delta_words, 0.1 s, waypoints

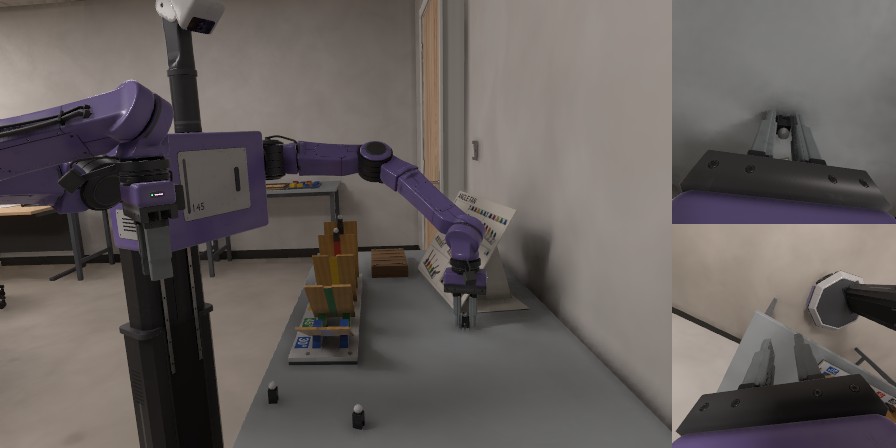R -262 172 631, 0 100 0, -60 0 80, 30. L 290 452 1050, 0 100 0, -94 0 34, 24. Base. Camera 472, -1 19 98, 100 5 0

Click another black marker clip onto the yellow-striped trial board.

R right 0 tipaway 1 cw 1 L down 2 near 1 tipaway 0 close 24 B500500500
